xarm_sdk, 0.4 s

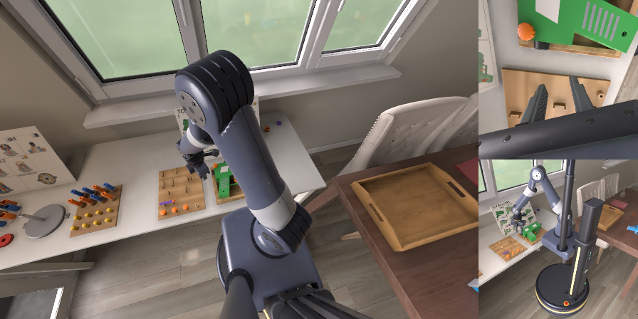R 374 230 852, 1 0 -100, -91 -42 -1, 36. Base. Head -13 58. Camera 8 139 1519, 52 -12 -85, -23 -97 0
arm.set_servo_cartesian([373.9, 230.0, 851.7, -179.5, -0.3, -65.4])
arm.set_gripper_position(275)
base.move(0.0, 0.0, 0.0)
head.move(-13.1, 58.0)

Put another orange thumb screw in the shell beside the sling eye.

arm.set_servo_cartesian([302.9, 315.2, 845.3, -179.7, -0.4, -18.5])
